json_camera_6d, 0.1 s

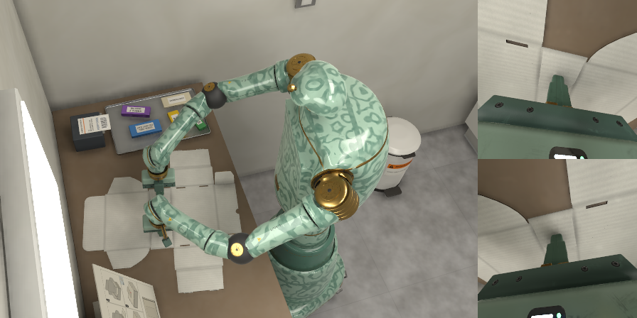R -279 132 1957, -4 68 73, 99 -6 11, 0. L -262 251 1874, -7 46 88, -99 6 -11, 0. Base. Camera 1705, 5 -58 -81
{"right": {"position": [-0.279, 0.132, 1.957], "rotation": [-0.123, -0.727, 0.676, 0.992, -0.061, 0.114], "gripper": 0.000}, "left": {"position": [-0.262, 0.251, 1.874], "rotation": [0.109, 0.884, -0.455, -0.991, 0.063, -0.115], "gripper": 0.000}, "base": [0.000, 0.000, 0.000]}

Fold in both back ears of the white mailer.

{"right": {"position": [-0.276, 0.106, 1.930], "rotation": [-0.123, -0.746, 0.654, 0.991, -0.061, 0.116], "gripper": 0.040}, "left": {"position": [-0.258, 0.235, 1.841], "rotation": [0.111, 0.868, -0.484, -0.991, 0.063, -0.114], "gripper": 0.000}, "base": [0.000, 0.000, 0.000]}
